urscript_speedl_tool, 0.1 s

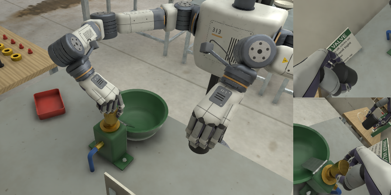R -97 515 525, 0 100 0, 92 0 -38, 17, tips 16 31 123, 14 81 124, 6 45 63, -10 43 56, -22 42 51. L 153 435 377, 0 100 0, 72 0 70, 47, tips 14 -13 124, 21 -75 125, 4 -76 126, -12 -68 121, -28 -70 110. Base. Camera 1508, 3 65 76, 100 -5 0

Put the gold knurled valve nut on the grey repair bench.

speedl(in_tool([0.002, -0.001, -0.064, 0.00, 0.01, 0.38]), a=5) # right
rq_move(249) # right
set_thumb([-0.008, -0.008, 0.014]) # right
set_index([0.000, 0.000, 0.000]) # right
set_middle([0.000, 0.000, 0.000]) # right
set_ring([0.000, 0.000, 0.000]) # right
set_little([0.000, 0.000, 0.000]) # right
speedl(in_tool([0.000, 0.000, 0.000, 0.00, 0.00, 0.00]), a=5) # left
rq_move(170) # left
set_thumb([0.000, 0.000, 0.000]) # left
set_index([0.000, 0.000, 0.000]) # left
set_middle([0.000, 0.000, 0.000]) # left
set_ring([0.000, 0.000, 0.000]) # left
set_little([0.000, 0.000, 0.000]) # left
set_base([0.000, 0.000, 0.00])
